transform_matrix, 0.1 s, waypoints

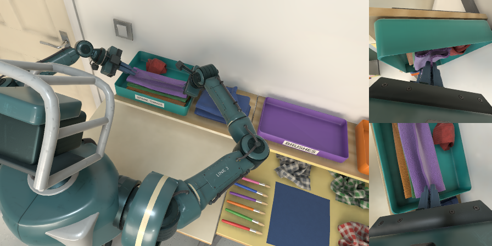R 615 -113 401, 40 42 -82, 90 -1 44, 3. L 608 124 403, 35 -74 -57, 90 10 42, 3. Base. Camera -127 -306 1167, 59 14 -80, 33 -94 7
right matrix: -0.178 0.899 0.400 0.615 0.908 -0.007 0.419 -0.113 0.379 0.437 -0.815 0.401; gripper: 0.003
left matrix: 0.257 0.902 0.346 0.608 0.662 0.097 -0.743 0.124 -0.704 0.420 -0.572 0.403; gripper: 0.003
base: 0.000 0.000 0.000

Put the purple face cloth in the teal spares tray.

right matrix: -0.176 0.901 0.397 0.598 0.909 -0.005 0.416 -0.113 0.377 0.435 -0.818 0.399
left matrix: 0.287 0.905 0.314 0.591 0.648 0.058 -0.760 0.125 -0.706 0.421 -0.569 0.399
